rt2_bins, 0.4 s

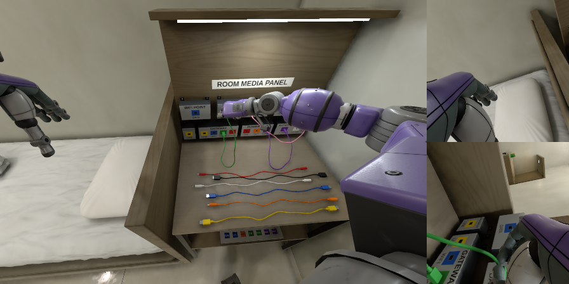R 577 -328 994, 67 -16 -73, 38 91 14, 0, tips 18 37 105, 19 55 107, 6 44 74, -10 40 66. L 468 152 1187, 0 0 -100, -100 0 0, 96, tips 15 12 123, 21 -106 124, 4 -106 125, -13 -107 122. Base. Head -27 46. Camera 130 -36 1377, 62 -31 -72, -45 -89 0

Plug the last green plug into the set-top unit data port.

0 131 127 128 128 128 128 255 128 125 130 128 133 130 128 128 130 128 128 129 128 128 128 128 128 128 0 128 128 128 128 128 128 128 128 128 128 128 128 128 128 128 128 128
